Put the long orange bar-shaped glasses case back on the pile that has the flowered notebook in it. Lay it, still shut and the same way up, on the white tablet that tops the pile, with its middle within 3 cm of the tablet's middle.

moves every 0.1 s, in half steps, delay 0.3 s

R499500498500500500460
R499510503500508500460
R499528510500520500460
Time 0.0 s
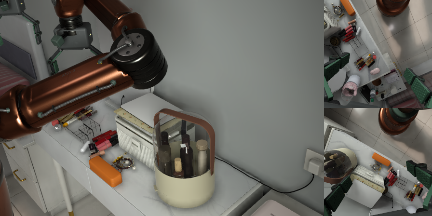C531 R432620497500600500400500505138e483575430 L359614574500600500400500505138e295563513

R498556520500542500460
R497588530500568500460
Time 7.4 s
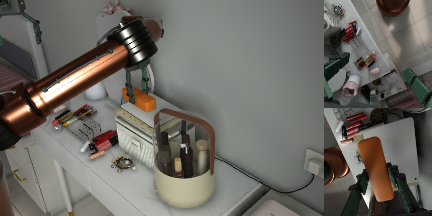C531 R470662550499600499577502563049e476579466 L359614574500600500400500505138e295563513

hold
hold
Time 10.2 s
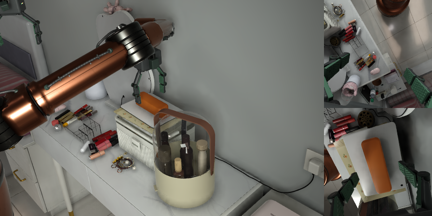C531 R479665558500600501577500563113e474583472 L359614574500600500400500505138e295563513

R486458485
hold
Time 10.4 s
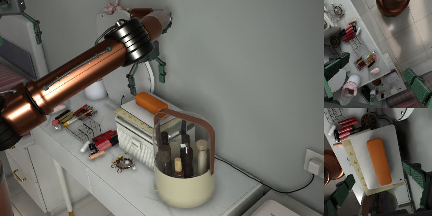C531 R477656556500600501577499563131e474580470 L359614574500600500400500505138e295563513

hold
hold
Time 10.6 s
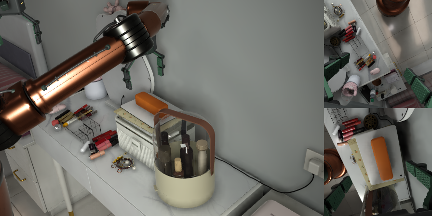C531 R475650554500600501577499563138e475576467 L359613574500600500400500505138e295563513

hold
hold
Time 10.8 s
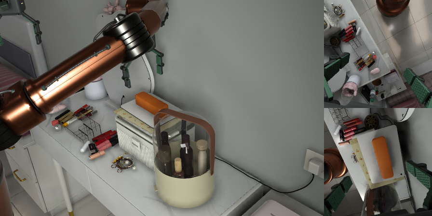C531 R475649554500600501577499563138e475576466 L359614574500600500400500505138e295563513

R499500498
hold
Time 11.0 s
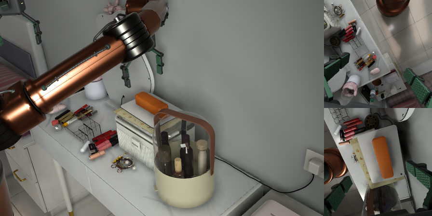C531 R475649554500600501577499563138e475576466 L359614574500600500400500505138e295563513

hold
hold
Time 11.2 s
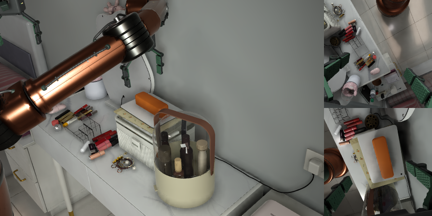C531 R475649554500600500577500563138e474576466 L359614574500600500400500505138e295563513

hold
hold
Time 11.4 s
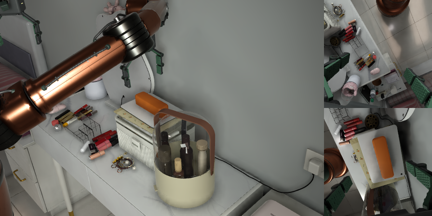C531 R475649553500600500577500563138e474576466 L359614574500600500400500505138e295563513

hold
hold
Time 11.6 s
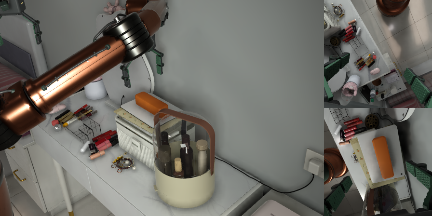C531 R475649553500600500577500563138e475576466 L359614574500600500400500505138e295563513

done
